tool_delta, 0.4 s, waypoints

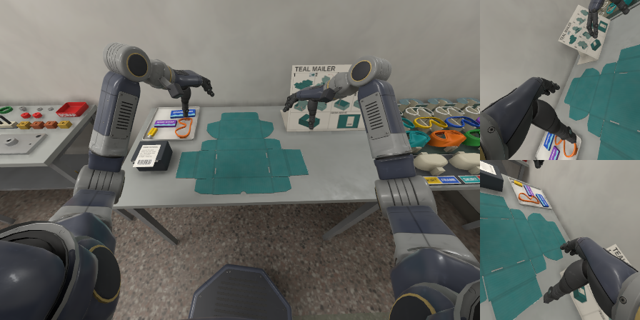R 211 379 507, -6 100 7, -64 -9 77, 96, tips 15 -12 123, 21 106 124, 4 106 125, -13 107 122, -28 104 102. L -140 323 510, 5 96 26, -66 23 -72, 96, tips 15 12 123, 21 -106 124, 4 -106 125, -13 -107 122, -28 -104 102. Base. Head 7 51. Camera 589, 0 78 63, 100 0 0

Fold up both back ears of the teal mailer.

R500500500r500500500 L474561547483515489500 B500500500
